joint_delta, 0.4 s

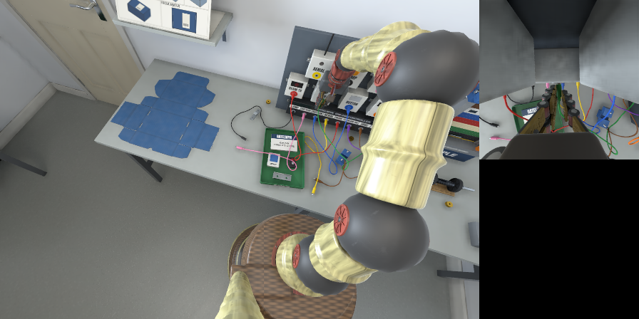R joints 12 13 36 80 -1 40 3, 668 -133 193, 18 -4 -98, -25 -97 0, 11. Torso joints 188. Base. Camera 40 193 907, 43 2 -90, 5 -100 0

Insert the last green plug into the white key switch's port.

R500509496490500505500489 B500500500
